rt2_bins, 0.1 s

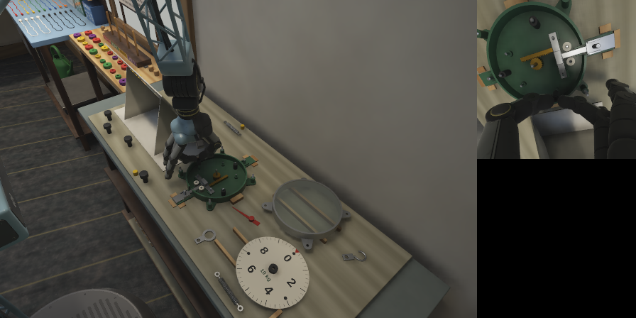R 610 38 63, 6 -1 -100, -94 35 -6, 5, tips 0 -17 158, 30 99 175, 0 12 160, -30 95 176. Camera 268 -573 722, 46 56 -69, 78 -63 1

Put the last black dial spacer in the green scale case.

0 128 128 127 128 128 128 255 128 128 128 128 128 128 128 128 128 128 128 128
